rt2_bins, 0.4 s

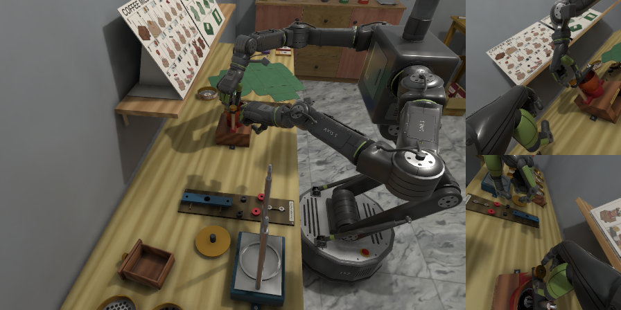R 583 53 186, -4 -3 -100, 52 86 -5, 21, tips 15 22 124, 15 72 125, 7 44 74, -10 40 66, -21 39 59. L 510 213 218, 44 -24 -87, -76 41 -50, 12, tips 17 -27 106, 18 -66 108, 6 -44 74, -10 -40 66, -22 -39 60. Base. Camera 448 977 760, 11 -74 -66, -99 -14 0

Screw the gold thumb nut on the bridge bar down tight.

0 128 128 128 128 128 128 225 128 132 128 128 124 128 128 128 128 128 128 128 128 128 128 128 128 128 128 128 128 221 128 128 128 128 128 128 128 128 128 128 128 128 128 128 128 128 128 128
